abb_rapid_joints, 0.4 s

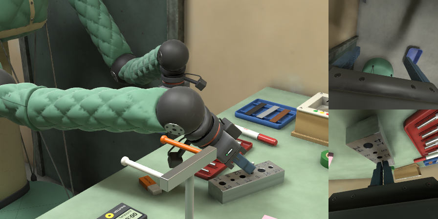R joints 52 15 -21 53 -119 71 127, 1091 -200 871, 38 59 -71, -84 54 0, 5. L joints 26 11 -30 100 24 -115 35, 727 74 770, 0 0 -100, 0 -100 0, 110. Torso joints 718. Camera 1438 -976 1355, -53 75 -39, 82 57 -1
T_ROB_R: MoveAbsJ [52.1,15.0,-21.5,53.1,-119.2,70.9,127.3], vmax, fine, tool0;
T_ROB_R: g_MoveTo 4.6;
T_ROB_L: MoveAbsJ [25.5,11.4,-30.2,100.1,23.9,-115.4,35.2], vmax, fine, tool0;
T_ROB_L: g_MoveTo 110.0;
Set_torso [717.6];

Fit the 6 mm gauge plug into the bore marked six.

T_ROB_R: MoveAbsJ [52.0,15.0,-21.6,53.0,-119.3,70.6,127.1], vmax, fine, tool0;
T_ROB_R: g_MoveTo 29.6;
T_ROB_L: MoveAbsJ [25.6,11.4,-30.2,100.0,23.9,-115.3,35.1], vmax, fine, tool0;
